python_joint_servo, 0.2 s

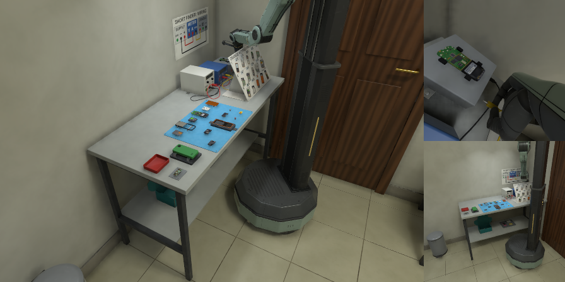R joints 78 28 53 -21 -71 60, 156 -590 865, 14 21 -97, -68 -69 -25, 0, tips 22 43 128, 25 66 131, 8 54 76, -14 51 67. Torso joints 837. Base. Camera 706 1368 1668, -14 -80 -59, -98 18 -1
arm.servo_j([1.363, 0.482, 0.931, -0.372, -1.245, 1.055])
arm.gripper.move(0.000)
arm.move_thumb(0.022, 0.043, 0.128)
arm.move_index(0.025, 0.066, 0.131)
arm.move_middle(0.008, 0.054, 0.076)
arm.move_ring(-0.014, 0.051, 0.067)
torso.move(0.837)
base.move(0.000, 0.000, 0.000)

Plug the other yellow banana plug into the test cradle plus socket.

arm.servo_j([1.360, 0.486, 0.899, -0.381, -1.214, 1.071])
arm.move_thumb(0.025, 0.060, 0.120)
arm.move_index(0.029, 0.049, 0.120)
